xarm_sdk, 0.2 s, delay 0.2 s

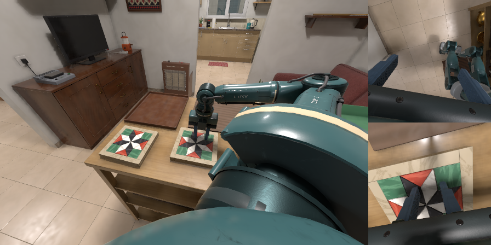R 294 -434 39, 0 1 -100, -89 -46 -1, 37. L 262 402 379, 0 0 -100, 0 -100 0, 110. Base. Head -50 40. Camera 84 -65 469, 49 -59 -64, -77 -64 0
right.set_servo_cartesian([293.9, -434.4, 39.1, -179.5, 0.5, -62.8])
right.set_gripper_position(287)
left.set_servo_cartesian([261.6, 401.6, 379.1, 179.9, 0.0, 0.0])
left.set_gripper_position(850)
base.move(0.0, 0.0, 0.0)
head.move(-50.1, 40.1)

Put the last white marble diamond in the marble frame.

right.set_servo_cartesian([282.8, -424.4, 110.7, -179.5, 0.5, -62.8])
right.set_gripper_position(613)
base.move(-0.2, 0.0, 0.0)
